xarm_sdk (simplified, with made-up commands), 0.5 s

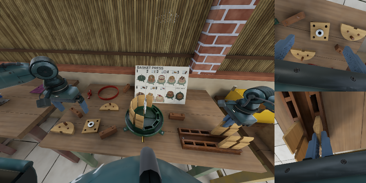R 418 -432 129, 0 0 -100, 100 0 0, 7. L 359 329 236, 0 0 -100, 0 100 0, 110. Base. Camera 114 8 575, 76 7 -64, 9 -100 0
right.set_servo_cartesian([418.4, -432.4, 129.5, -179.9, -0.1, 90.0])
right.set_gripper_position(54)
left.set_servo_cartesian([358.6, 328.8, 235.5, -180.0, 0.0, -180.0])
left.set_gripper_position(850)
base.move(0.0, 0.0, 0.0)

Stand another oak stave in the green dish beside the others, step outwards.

right.set_servo_cartesian([414.1, -364.8, 206.2, -180.0, -0.1, 93.3])
right.set_gripper_position(0)
left.set_servo_cartesian([358.5, 328.9, 235.5, -180.0, 0.0, -180.0])
